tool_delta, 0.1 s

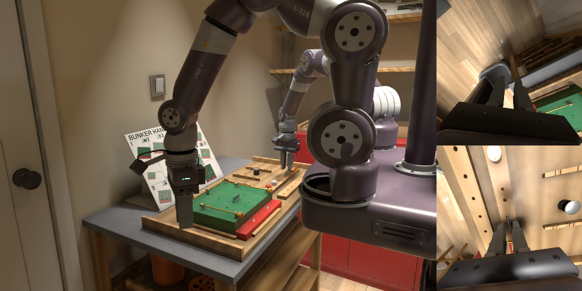R 280 423 1292, 0 100 0, -84 0 54, 18. L -80 314 618, 0 100 0, -29 0 96, 22. Base. Camera 494, -1 24 97, 100 3 0

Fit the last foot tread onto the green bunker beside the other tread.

R500500512500500500500 L500500500 B500500500
